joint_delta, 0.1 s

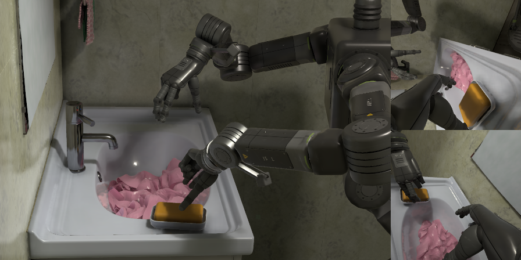R joints 72 13 -58 107 53 -89 32, 446 69 183, 2 2 -100, 70 72 2, 96, tips 15 -12 123, 24 105 124, 6 106 125, -10 40 66, -21 39 60. L joints 59 89 -74 125 102 -30 -80, 395 287 72, 56 0 -83, -1 100 0, 96, tips 15 12 123, 23 -106 124, 6 -106 125, -10 -40 66, -21 -39 60. Torso joints 268. Camera 248 1580 735, 10 -93 -36, -99 -12 4

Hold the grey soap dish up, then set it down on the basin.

R500500500499500500500500t500500500i499500500m500500500r500500500l500499500 L500499500500497499507500t500500500i500500500m500500500r500500500l500501501
